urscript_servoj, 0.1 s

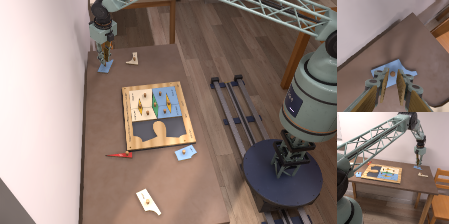R joints 25 71 51 -5 49 25, 1023 -489 62, 12 -13 -98, -73 -68 0, 21. Torso joints 226. Camera 879 925 1123, -10 -67 -74, -99 15 0
servoj([0.4367, 1.2360, 0.8924, -0.0900, 0.8493, 0.4387])
rq_move(225)
set_torso([0.226])

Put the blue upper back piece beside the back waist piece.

servoj([0.4376, 1.2429, 0.8879, -0.0898, 0.8472, 0.4378])
rq_move(203)
